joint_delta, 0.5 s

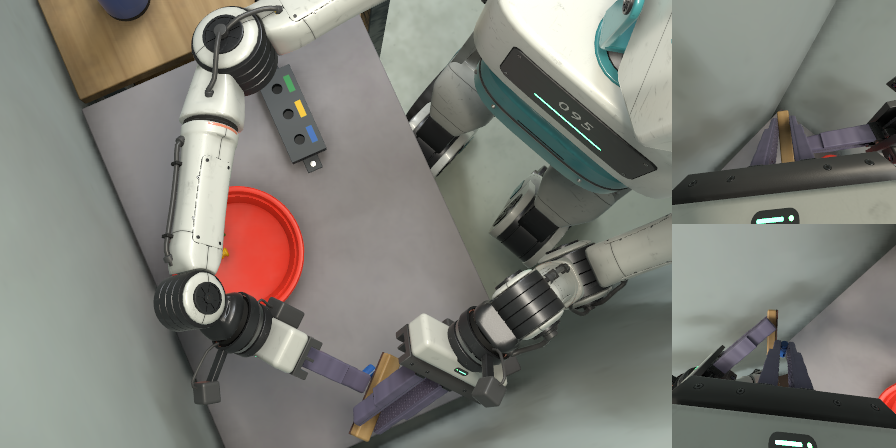R joints 83 23 -70 64 124 -79 21, 540 17 193, -18 77 -61, 20 -58 -79, 13. L joints 34 -13 -23 122 -14 -103 45, 558 65 209, 82 -11 -56, 21 -85 48, 21. Torso joints 298. Base. Camera 474 -67 1268, -6 -6 -100, -66 75 0

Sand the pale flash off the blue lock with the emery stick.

R504496504500501497501487 L500500500500500500500479 B500500500
